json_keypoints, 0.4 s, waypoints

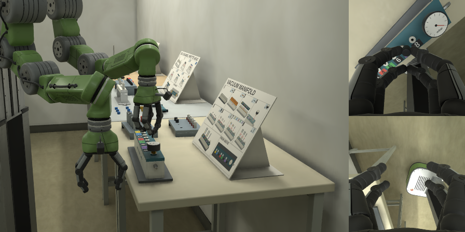R 367 -462 934, 0 0 -100, -96 -27 0, 68, tips 18 -42 146, 18 42 146, -18 42 146, -18 -42 147. L 448 -132 995, 0 1 -100, -48 -88 -1, 10, tips 19 12 147, 18 -14 146, -18 -7 144, -18 7 144. Base. Camera 634 -1548 1384, -7 97 -23, 100 7 0
{"right": {"points": [367.2, -462.1, 1054.0, 409.0, -450.6, 933.8, 324.6, -474.2, 934.1], "thumb": [18.4, -42.1, 146.4], "index": [18.4, 41.6, 146.3], "middle": [-18.4, 42.0, 146.2], "ring": [-18.4, -41.7, 146.6]}, "left": {"points": [448.0, -133.2, 1115.1, 440.7, -145.3, 995.0, 455.2, -118.8, 995.2], "thumb": [18.7, 11.8, 146.6], "index": [18.4, -14.5, 146.3], "middle": [-18.4, -6.6, 144.3], "ring": [-18.4, 6.8, 143.9]}, "base": [0.0, 0.0, 0.000]}

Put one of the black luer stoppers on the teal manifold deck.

{"right": {"points": [367.2, -461.6, 1054.1, 409.3, -450.1, 934.0, 324.3, -473.9, 934.3], "thumb": [18.4, -42.3, 146.4], "index": [18.4, 42.4, 146.3], "middle": [-18.4, 42.3, 146.2], "ring": [-18.4, -42.4, 146.6]}, "left": {"points": [446.2, -144.7, 1099.4, 441.3, -153.3, 979.4, 451.6, -136.1, 979.4], "thumb": [18.7, 5.6, 144.3], "index": [18.4, -5.5, 143.0], "middle": [-18.4, -4.5, 143.5], "ring": [-18.4, 4.4, 143.3]}, "base": [0.2, 0.0, 0.000]}
